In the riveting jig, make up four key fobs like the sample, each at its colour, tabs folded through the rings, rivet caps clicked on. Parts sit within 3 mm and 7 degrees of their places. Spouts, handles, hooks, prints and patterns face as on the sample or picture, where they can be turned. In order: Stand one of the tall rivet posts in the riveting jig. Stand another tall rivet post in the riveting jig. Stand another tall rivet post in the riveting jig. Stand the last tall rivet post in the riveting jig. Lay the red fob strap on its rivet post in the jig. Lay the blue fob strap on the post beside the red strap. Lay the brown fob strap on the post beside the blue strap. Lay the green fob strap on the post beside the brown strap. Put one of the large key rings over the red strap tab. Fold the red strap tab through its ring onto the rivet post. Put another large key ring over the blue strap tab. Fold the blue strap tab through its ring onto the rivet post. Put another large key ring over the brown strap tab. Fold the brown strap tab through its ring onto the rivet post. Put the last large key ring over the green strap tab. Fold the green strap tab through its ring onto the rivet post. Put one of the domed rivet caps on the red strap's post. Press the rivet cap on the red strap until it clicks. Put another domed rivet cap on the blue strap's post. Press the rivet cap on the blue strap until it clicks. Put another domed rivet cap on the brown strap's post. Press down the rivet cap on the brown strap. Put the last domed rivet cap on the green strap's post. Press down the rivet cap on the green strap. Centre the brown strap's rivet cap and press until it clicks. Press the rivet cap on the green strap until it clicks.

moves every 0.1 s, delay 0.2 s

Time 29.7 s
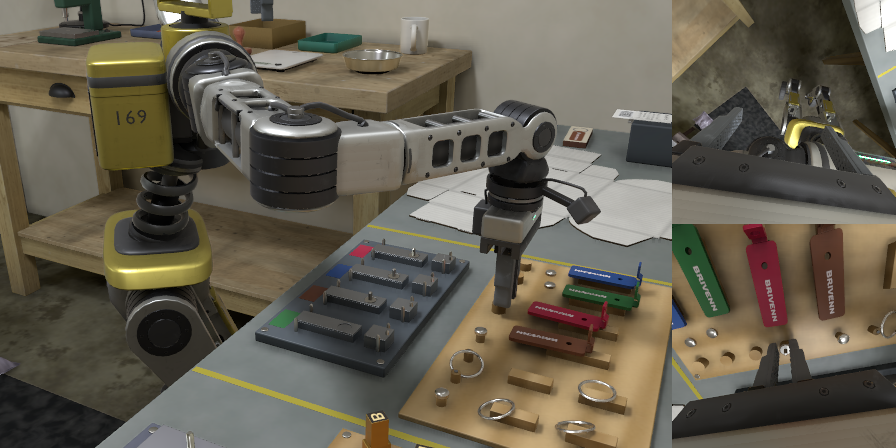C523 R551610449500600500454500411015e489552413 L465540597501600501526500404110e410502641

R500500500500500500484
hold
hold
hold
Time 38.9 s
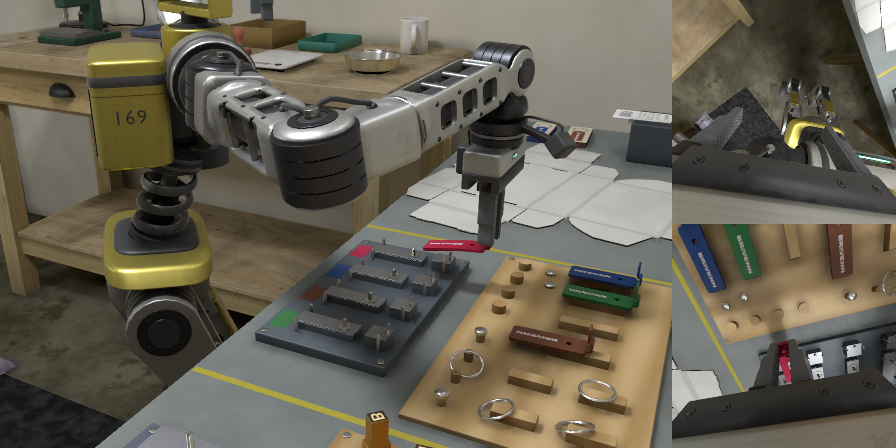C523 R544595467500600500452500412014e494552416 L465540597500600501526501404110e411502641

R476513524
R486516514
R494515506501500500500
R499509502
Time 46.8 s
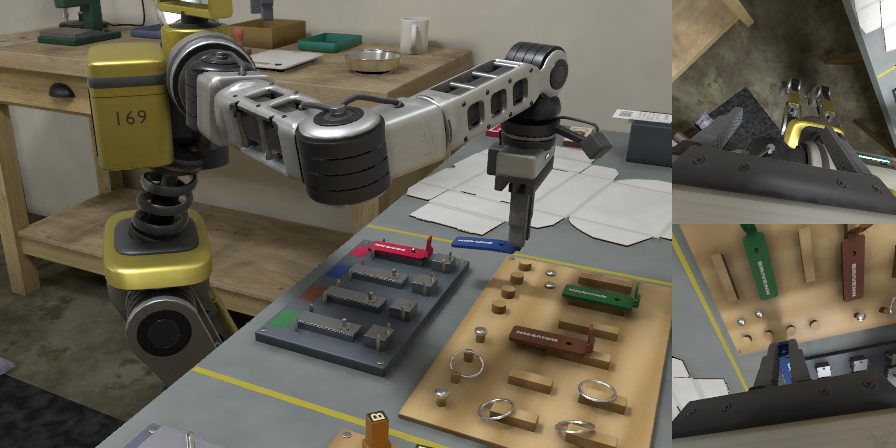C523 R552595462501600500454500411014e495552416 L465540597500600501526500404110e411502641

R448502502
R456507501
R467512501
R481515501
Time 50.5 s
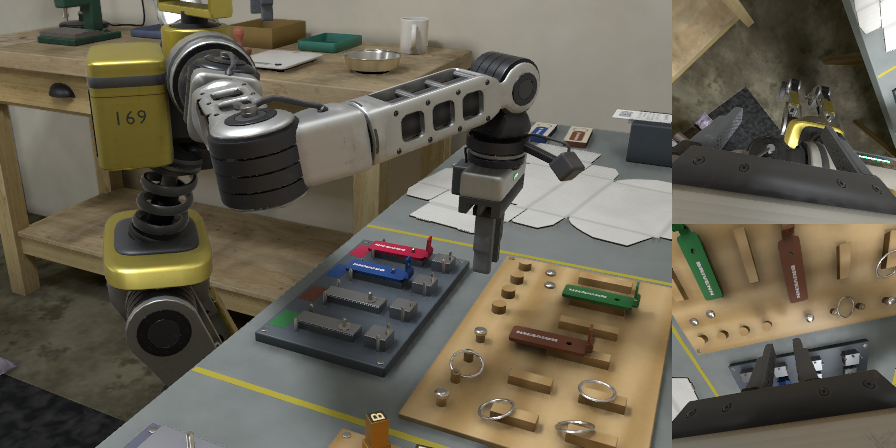C523 R548595441500600501455500411025e484551412 L465540597501600501526500404110e410502641

R537501466e526500510 Le500500501
R532506472
R525511478499499499500
R514516487
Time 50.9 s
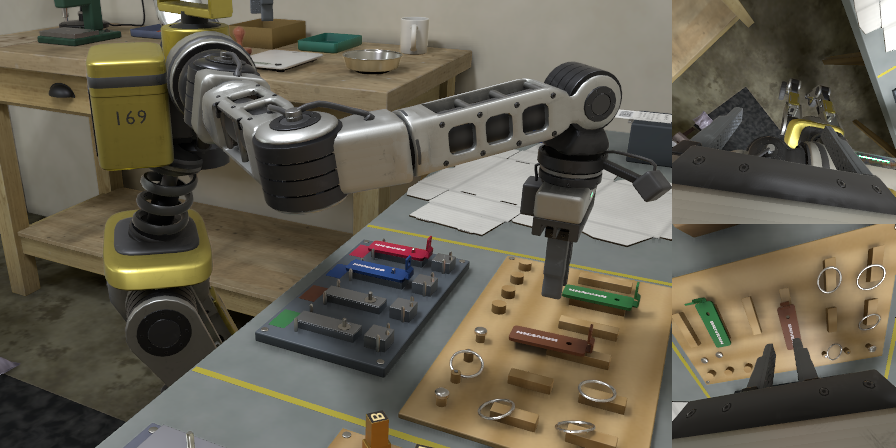C523 R564595426500600501455500411025e494551416 L465540596501600501526500404110e411502641

R506514494
R502508499
R501503500
hold
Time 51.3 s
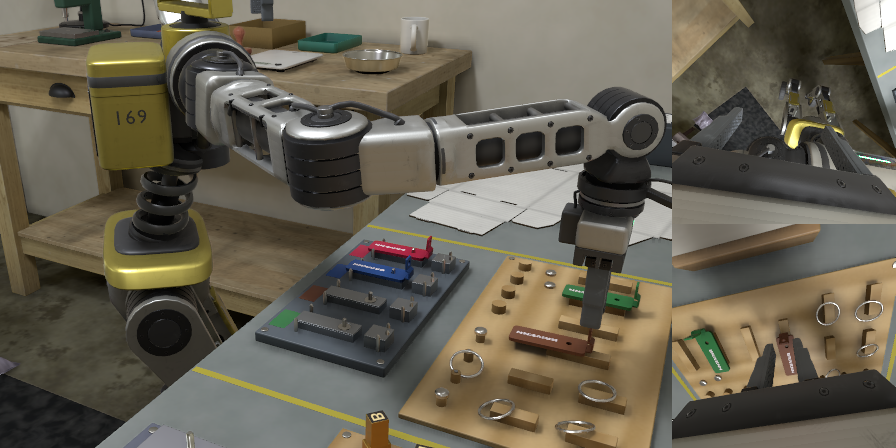C523 R569601422500600500456500410025e497552417 L465540596501600501526500404110e411502641

hold
hold
R500505500
R500510500
R500512499
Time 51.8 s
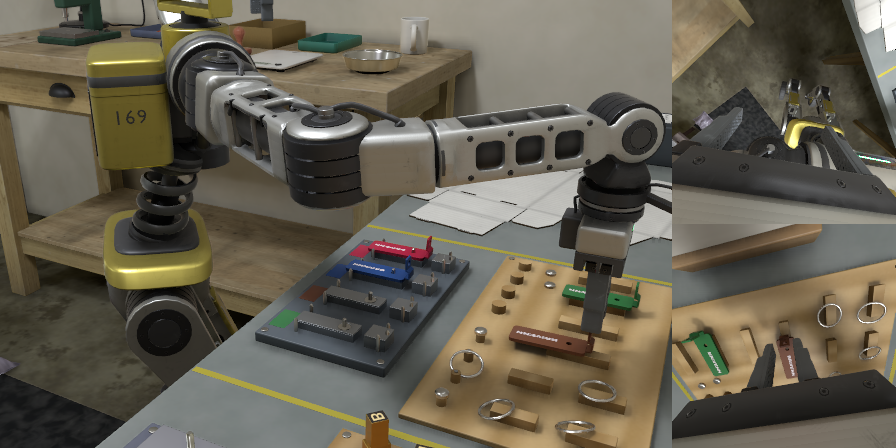C523 R569601422500600500456500410025e497553417 L465540597501600501526500404110e411502641

R500512500
R500509500
R500505500
hold
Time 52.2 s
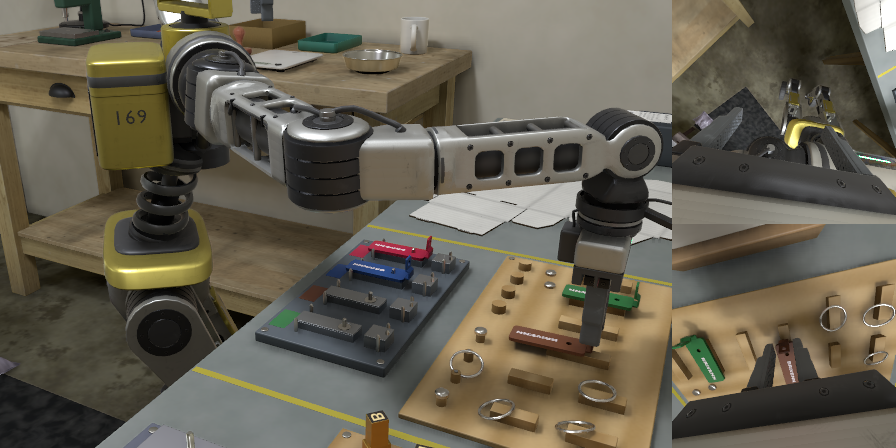C523 R569607422500600500456500410025e497553417 L465540597501600501526500404110e411502641

hold
R500500500500501500484
hold
hold
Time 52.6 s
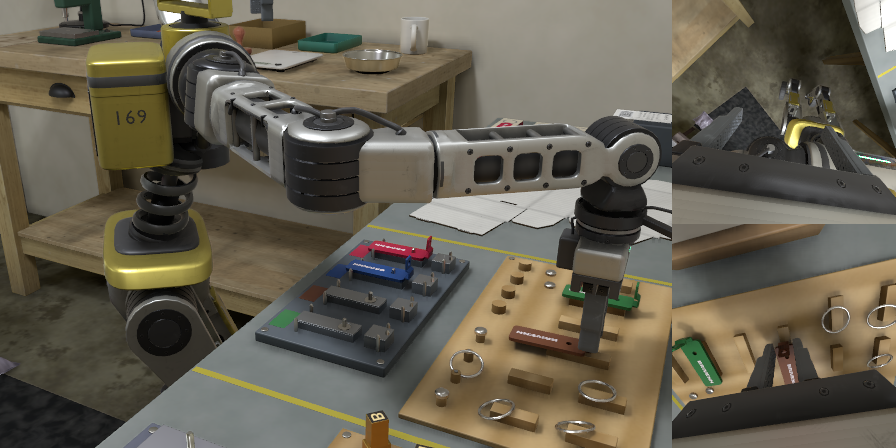C523 R569607422500600500456500410023e497553417 L465540597501600501526500404110e411502641

hold
R501500500500499500495
hold
R500500501500500500500
hold
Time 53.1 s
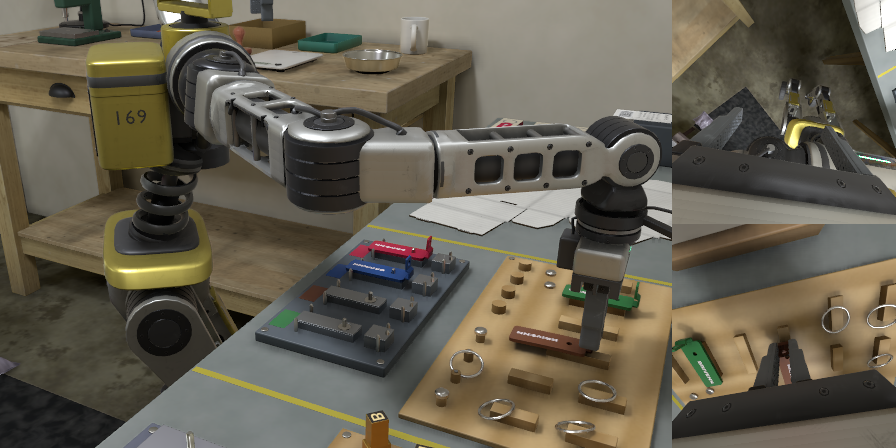C523 R569607422500600500456500410014e497553417 L465540597501600501526500404110e411502641

hold
R500492499
R499483500
R494474503
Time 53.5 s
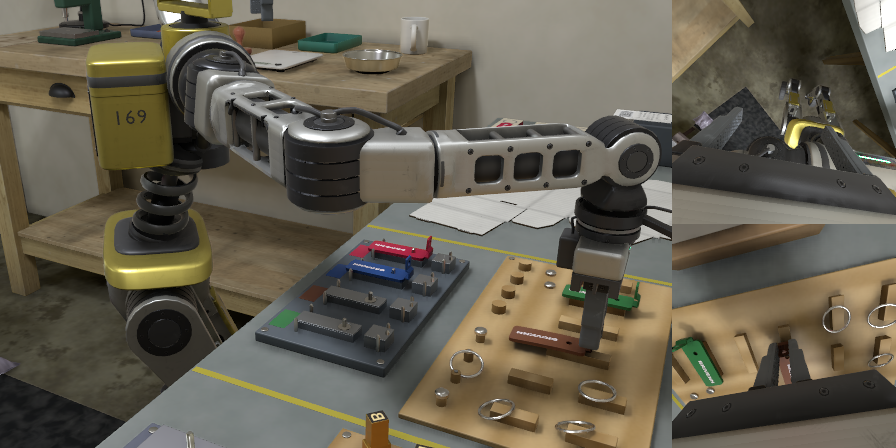C523 R569607422500600500456500410014e497553417 L465540597501600501526500404110e411502641

R486471506
R472478513
R458490519
R450497522501501501500
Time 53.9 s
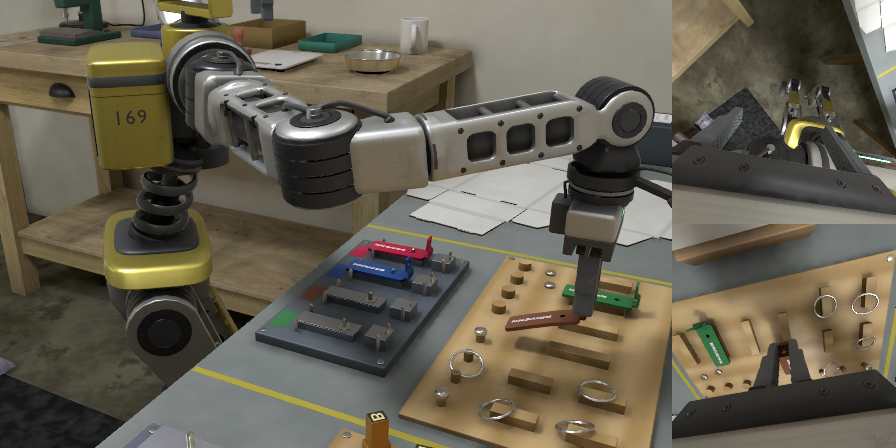C523 R563596425501600500456500410014e492552415 L465540597500600501526500404110e411502641

R448500524501501501500
R447501525
R447501525e459500492
R447500524501501501500
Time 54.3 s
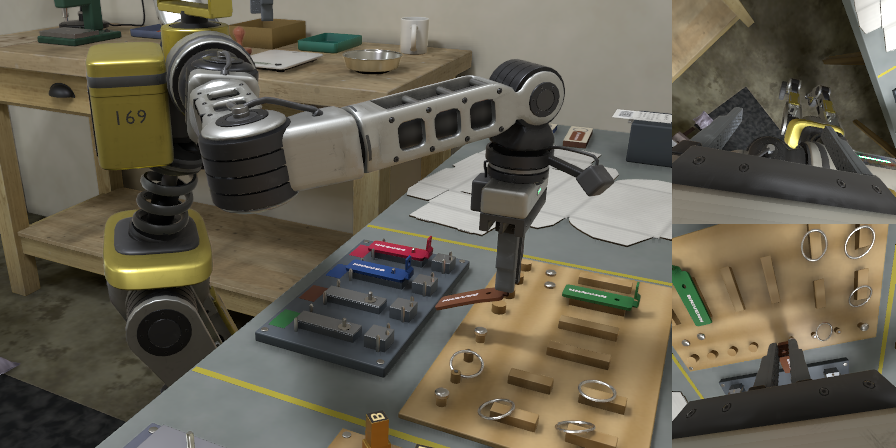C523 R541595434501600499455500411014e474550409 L465540596500600501526501404110e411502641

R448502524
R454506521
R463511518
R478515511
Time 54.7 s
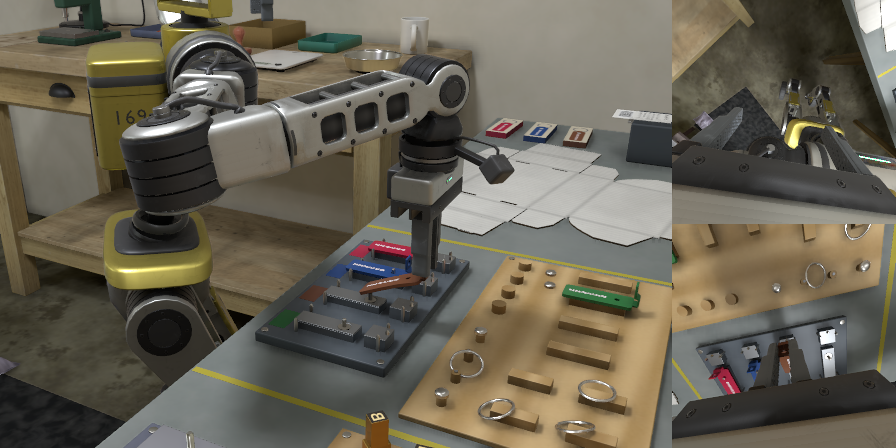C523 R520596444500600500454500411014e458550408 L465540597500600501526501404110e411502641

R491516505
R497511501500500500500
R499504500
hold
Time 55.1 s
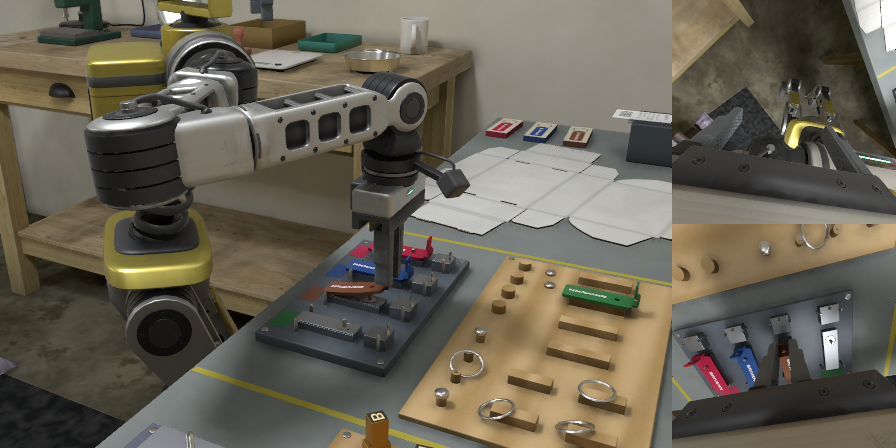C523 R514601447500600500454500411014e453549409 L465540596500600501526501404110e411502641

hold
hold
R501502500500499500500
R501504500500498500500
R500507500500497500500
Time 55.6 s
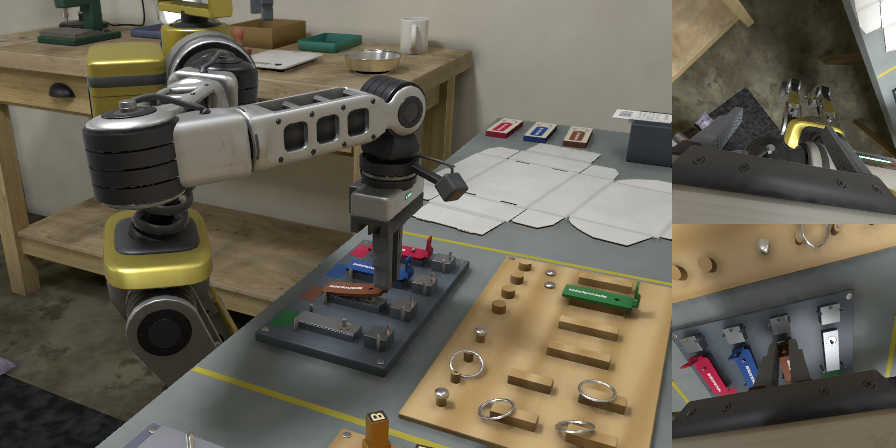C523 R514602447500600500454500411014e453549409 L465540597501600501526500404110e411502641

R500508500500497500500
R500507500e499503499
R500505499
R500503499
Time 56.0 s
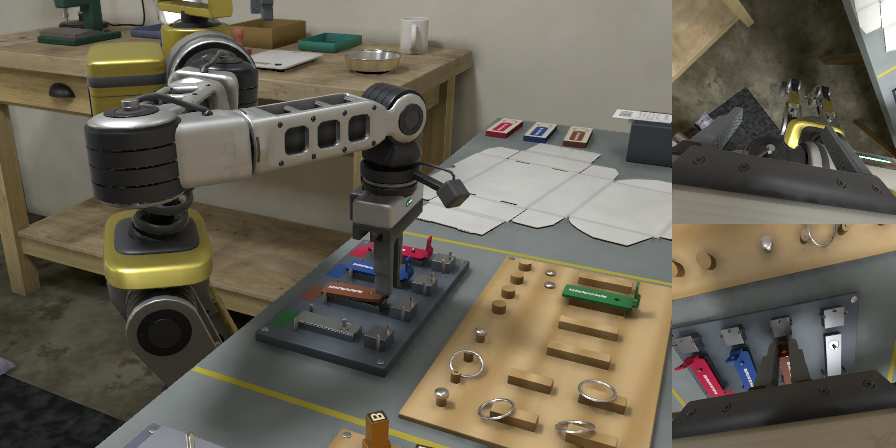C523 R514604447500600500458500409014e453549409 L465540597501600501526500404110e411502641

R500502500500499500511
hold
R500500500
hold
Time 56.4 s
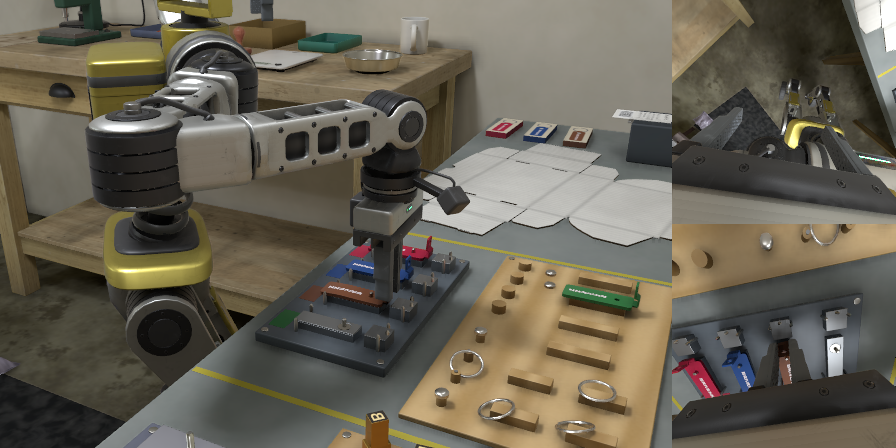C523 R514606447500600500458500409025e453549409 L465540597501600501526500404110e411502641

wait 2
R500493500
R501485500
R505478500
R511475500
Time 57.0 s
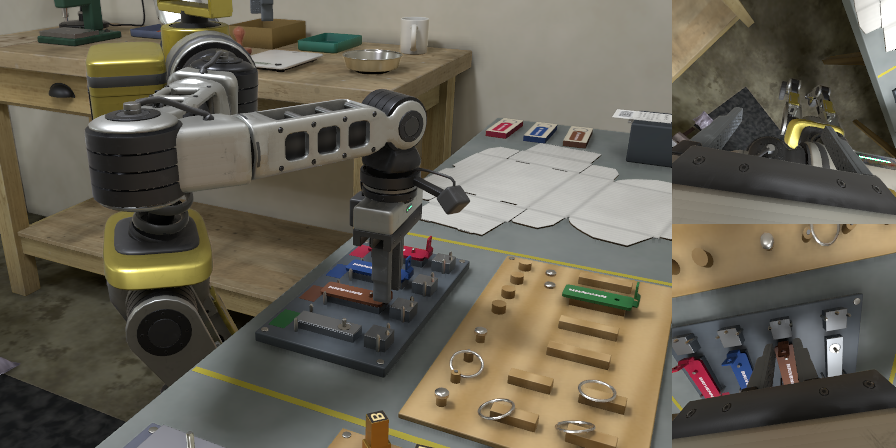C523 R514604447500600500458500409025e453550409 L465540596501600501526500404110e411502641

R525481500500501500500
R539491500
R549498500
R553500500500501500500
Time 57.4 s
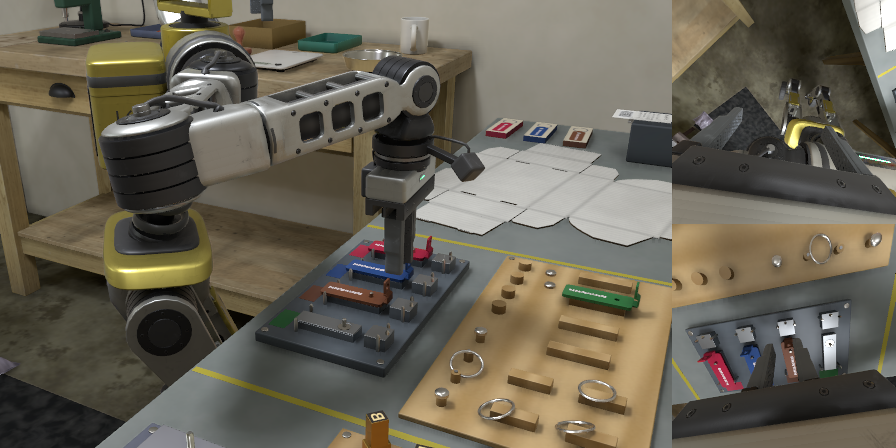C523 R522595447500600500458500409025e464550408 L465540597501600501526500404110e411502641

R554500500
R555501501
R555501500499501499500
R555500500
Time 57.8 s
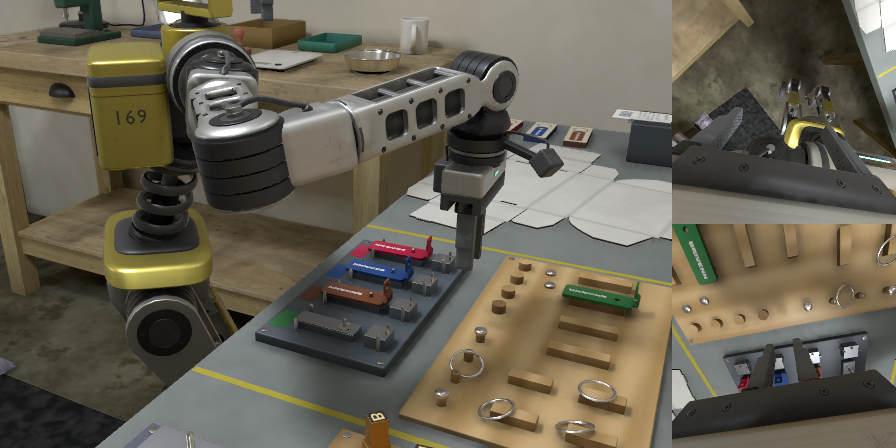C523 R544595447500600501457500410025e485551412 L465540597501600501526500404110e411502641

R554500500500501499500e544502522
R555500500500501499500e543499525
R555500499499501499500e543498530
R553501499499501499500e542499534
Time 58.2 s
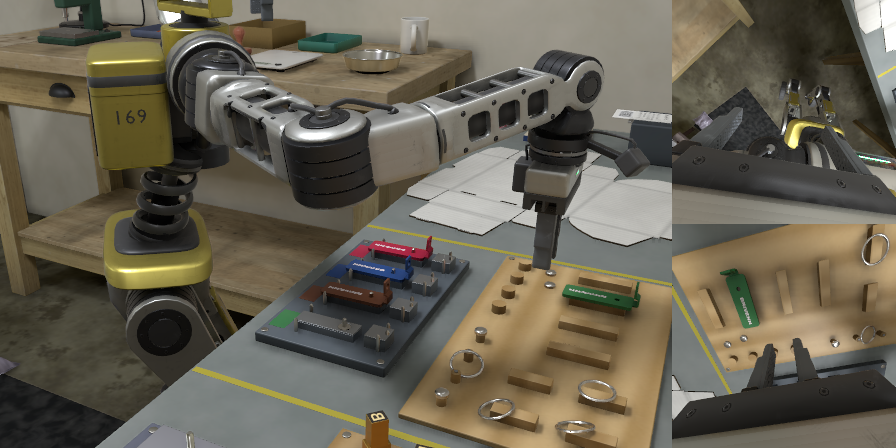C523 R567595447499600501455501411025e504552422 L465540596501600501526500404110e411502641

R545506499e535499532
R535511499
R521514499
R510515499
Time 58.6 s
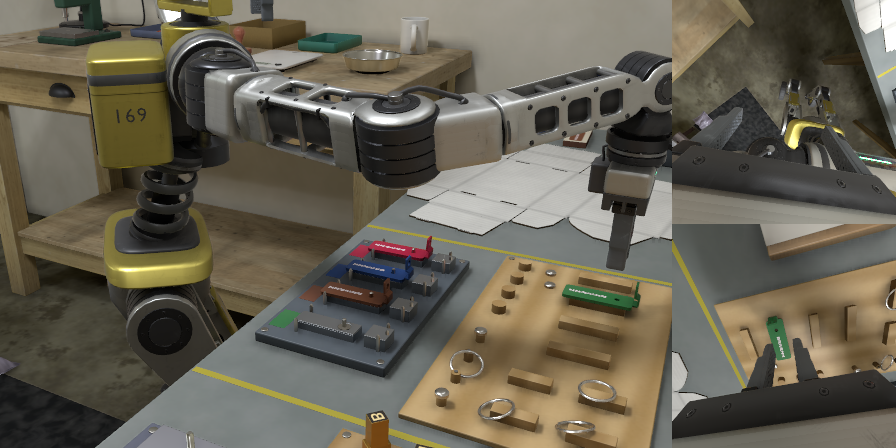C523 R588597448499600501454500411025e519552435 L465540597501600501526500404110e411502641

R503509498
R501503499500501500500
hold
R500500500
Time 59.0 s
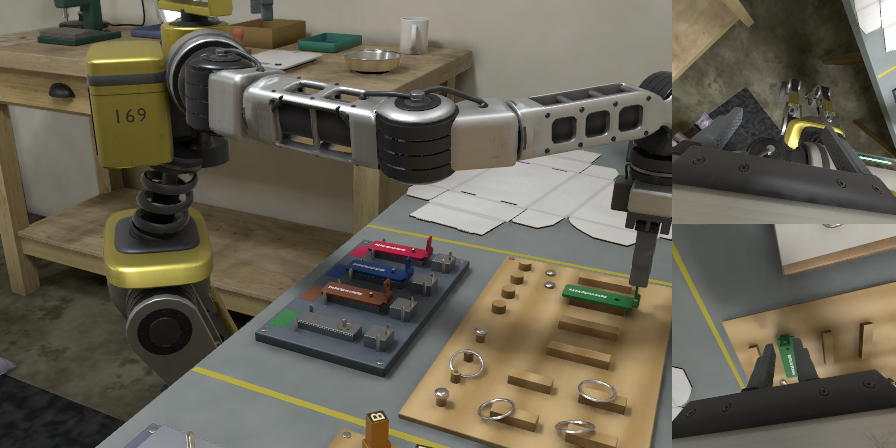C523 R592601447500600500454500411025e521553437 L465540596501600501526500404110e411502641

hold
hold
R500505500
R500510500
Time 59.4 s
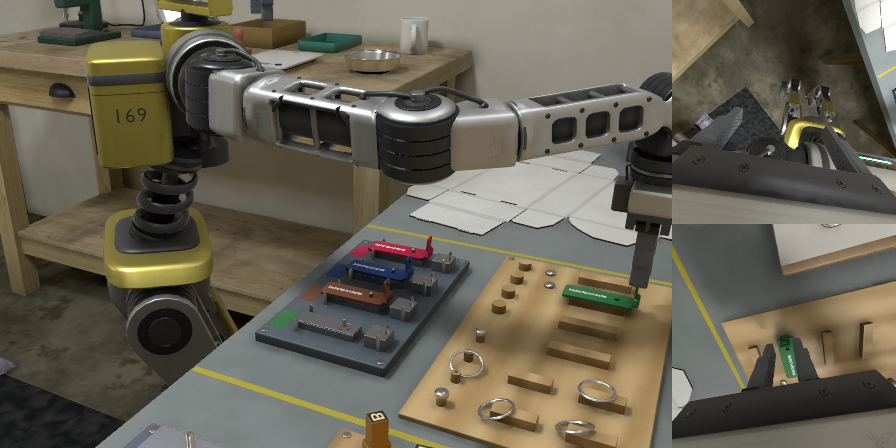C523 R592601447500600500454500411025e521553437 L465540597501600501526500404110e411502641

R500513500
R500512500
R500509500
R500505500
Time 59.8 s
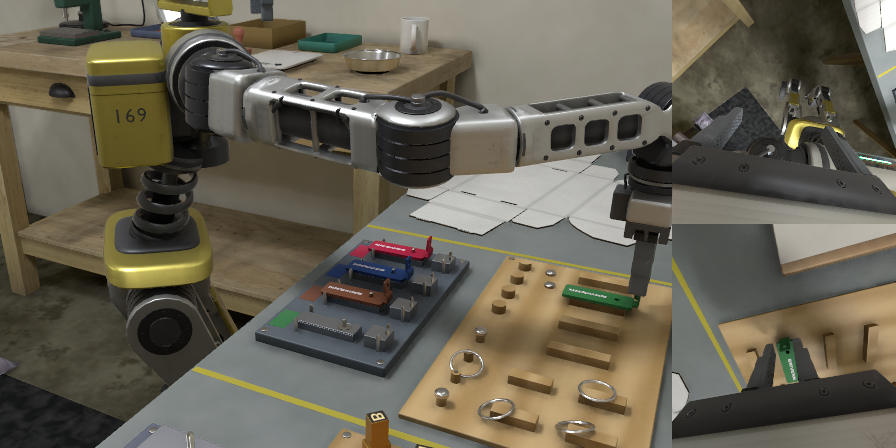C523 R592605447500600500453500411025e521555437 L465540597501600501526500404110e411502641

hold
hold
R500500500500500500484
hold
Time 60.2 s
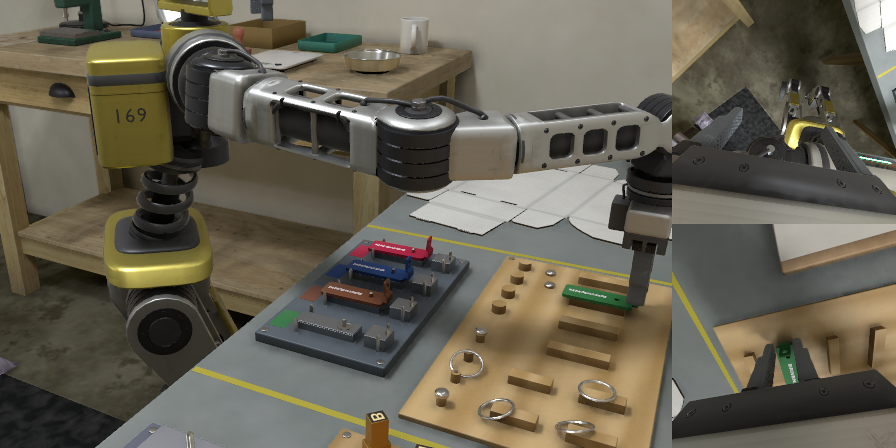C523 R592607447500600500454500411025e521555437 L465540597501600501526500404110e411502641

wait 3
R500500500500500500495
hold
hold
R500493500
R499485500
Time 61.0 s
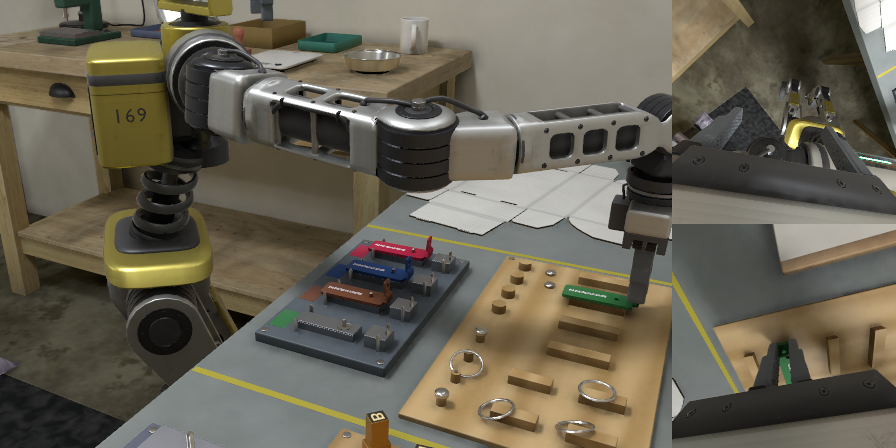C523 R592607447500600500453500411014e521555437 L465540597501600501526500404110e411502641

R495476499
R488471497
R475477495
R462488493500500500500
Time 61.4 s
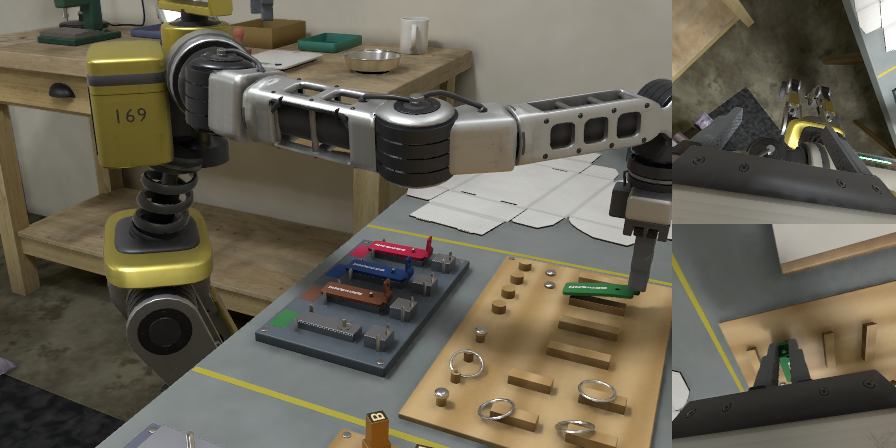C523 R590600447500600500454500411014e519552435 L465540597501600501526500404110e411502641

R453496491
R449499490
R447500490
R447500490
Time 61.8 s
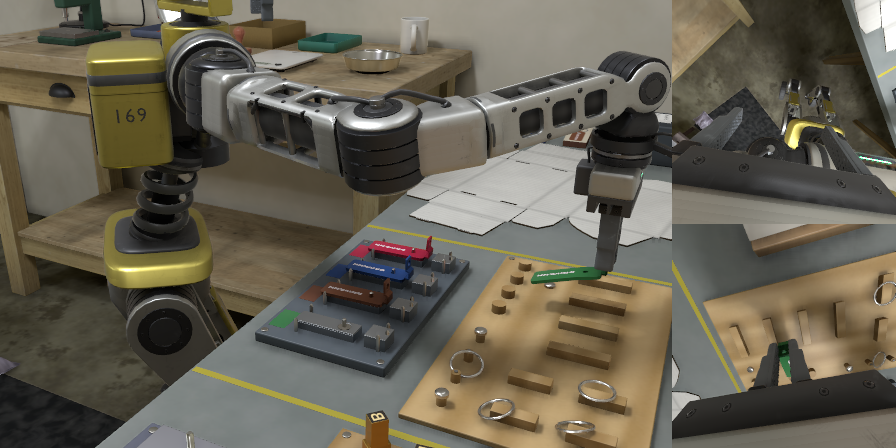C523 R574595444501600500454500411014e503552421 L465540596500600501526500404110e411502641

R446501490
R446501490e451497481
R447501490e451499485
R447500490e448499490
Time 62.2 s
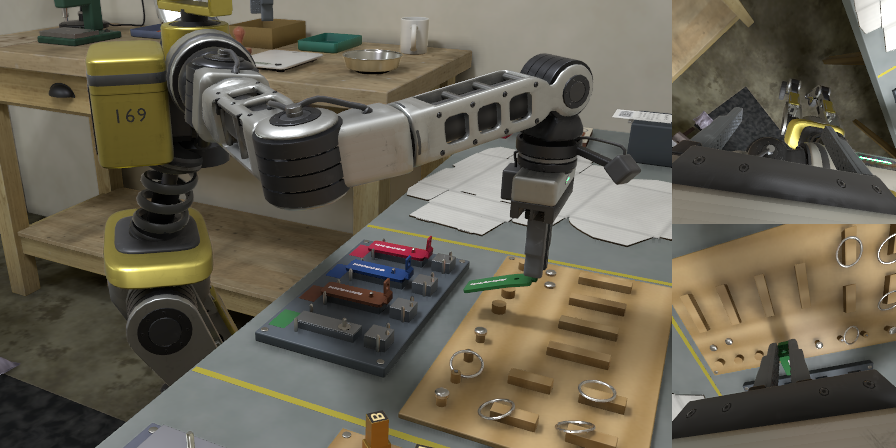C523 R551595439501600500454500411014e482550411 L465540597500600501526500404110e411502641

R447500490e447498494
R446501490e444499498
R447501490
R449501491
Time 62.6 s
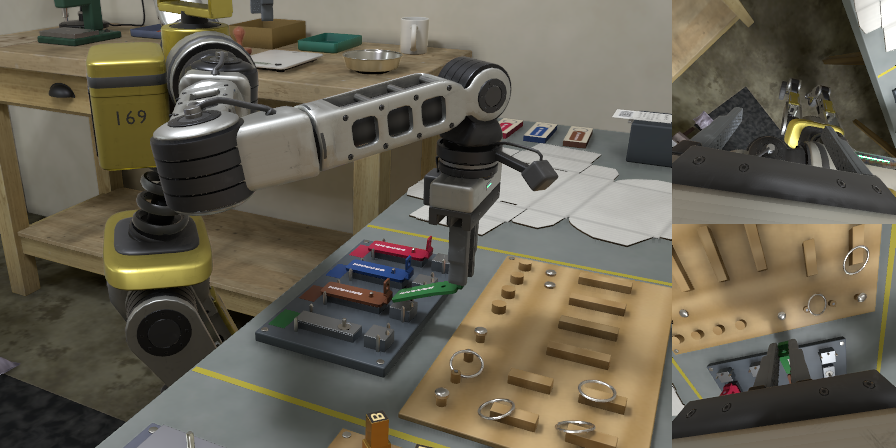C523 R529595435501600500454500411014e459550408 L465540596500600501526501404110e411502641

R457506492
R467512494e463504510
R481515496e477504507
R493515498
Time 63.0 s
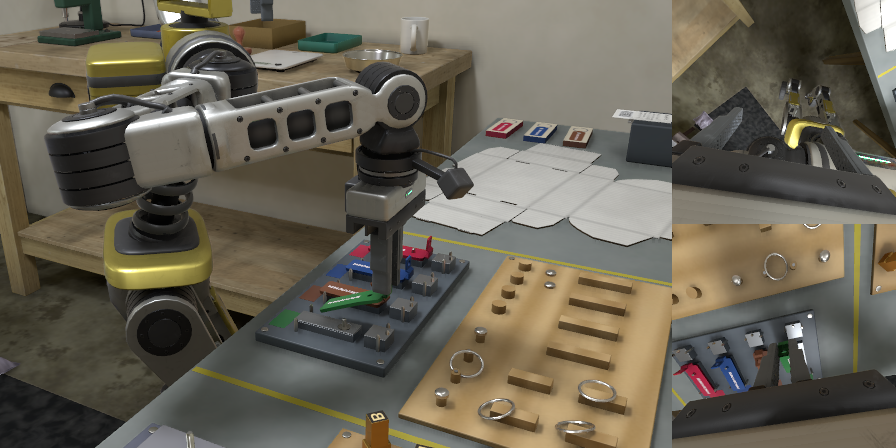C523 R509597431501600500454500411014e438550412 L465540597501600501526500404110e411502641

R498510499
hold
R500500500
hold
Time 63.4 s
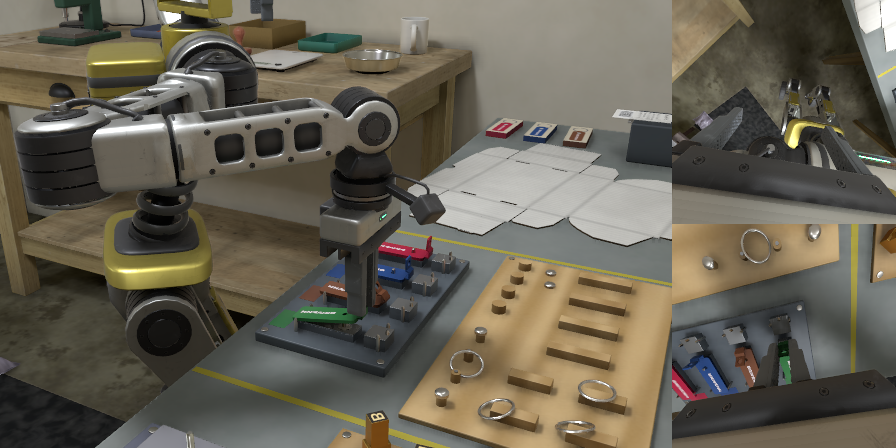C523 R506602431500600500453500411014e435551413 L465540597501600501526500404110e411502641

hold
R500502500500499500500
R500504501
R499505501500499500500
